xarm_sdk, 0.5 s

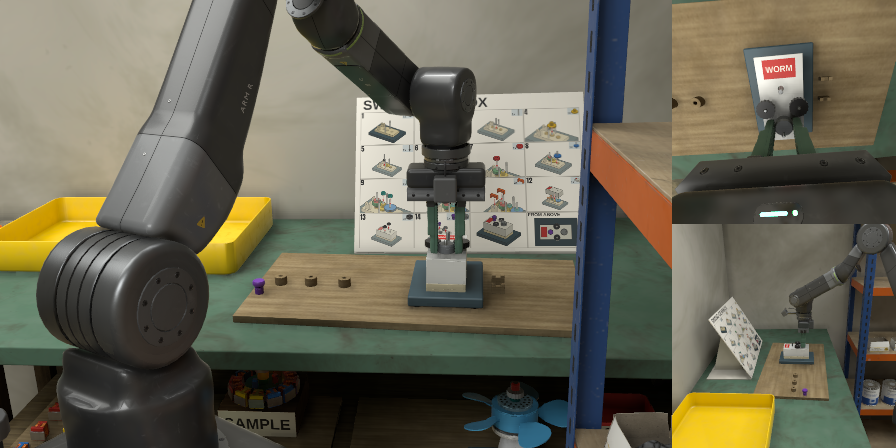R 607 -17 95, 1 0 -100, 49 -87 0, 25. Base. Camera -322 -582 467, 73 61 -30, 63 -77 -4
arm.set_servo_cartesian([607.5, -16.9, 95.1, 179.7, -0.7, 29.3])
arm.set_gripper_position(192)
base.move(0.0, 0.0, 0.0)

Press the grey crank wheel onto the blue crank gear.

arm.set_servo_cartesian([606.7, -16.8, 105.6, 180.0, -0.1, 29.2])
arm.set_gripper_position(4)
base.move(0.0, 0.1, 0.0)
